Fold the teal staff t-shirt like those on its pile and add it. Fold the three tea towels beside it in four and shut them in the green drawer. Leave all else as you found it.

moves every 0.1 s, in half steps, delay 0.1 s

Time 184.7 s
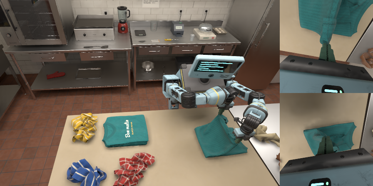C542 R661748471500600501599500511002e587700459 L668749408500600500599500510002e713706469

hold
hold
hold
R511506503500500497500 L511506503500500497500
R524512504500500494500 L524512504500500494500
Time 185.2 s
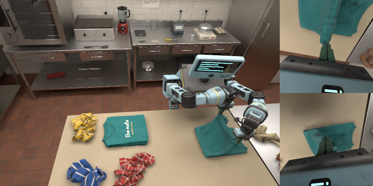C542 R662748471500600501599500511002e587700459 L669749408500600500599500510002e713706469

R538522503501500490500 L537520505501500490500
R547528506503500489500 L545526507503500489500
R548534507501500487500 L547532506501500487500
R547536506502500486500 L547534506501500487500
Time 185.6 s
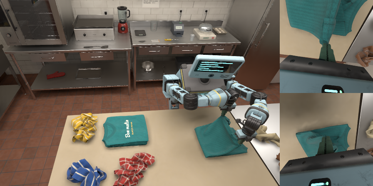C542 R670753472507600501599493511002e591703458 L677754409507600501599493510002e717707470

R543538505502500486500 L543536507501500487500
R541540503501500487500 L540540507501498487500
R540542505501500487500e516524498 L538544506500498486500
R536544506501500487500 L534544505501500487500
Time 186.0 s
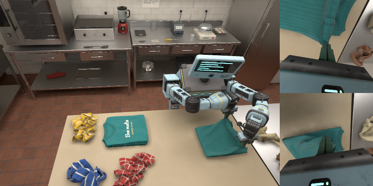C542 R680762473517599502598483510002e596710457 L687762411517599502598483511002e723710471

R531546505501498487500 L531546505503500489500
R530548503501498487500 L530548503500500489500
R527550504503500489500 L527550504501500490500
R524550504501500490500 L524550504501500493500
